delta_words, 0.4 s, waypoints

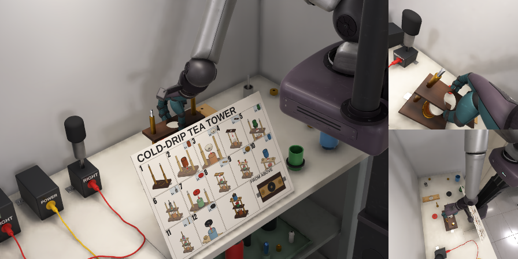R -103 982 1383, 0 100 0, -62 0 79, 51, tips 15 12 124, 23 79 125, 7 79 125, -10 43 56, -22 42 51. Base. Camera 1170, -3 59 81, 100 5 0

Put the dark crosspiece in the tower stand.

R down 48 near 1 tipaway 0 close 15t505544487i498477495m498478494r500500500l501499500 B500500500
